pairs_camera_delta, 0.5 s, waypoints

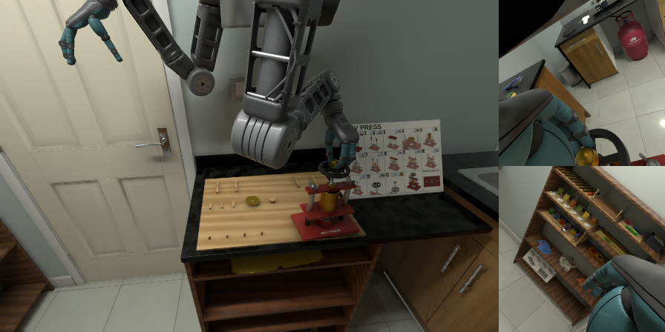R -425 -296 632, 2 86 52, -94 19 -28, 96, tips 15 -12 123, 21 106 124, 4 106 125, -13 107 122. L 254 -13 675, 3 86 51, -47 -44 77, 18, tips 15 -29 124, 24 -63 125, 6 -62 125, -10 -43 55. Base. Camera 1465, -2 -86 -51

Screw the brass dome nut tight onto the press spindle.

R: position x=+0 y=+0 z=+0 | L: position x=+1 y=+0 z=+0 rotation rx=-0.9 ry=-36.1 rz=-21.2 grip=+12 thumb thumb_x=+0 thumb_y=+7 thumb_z=+0 index index_x=+0 index_y=-7 index_z=+0 middle middle_x=+0 middle_y=-7 middle_z=+0 ring ring_x=+0 ring_y=+1 ring_z=+2 | base forward=+0 left=+0 turn_left=+0.0
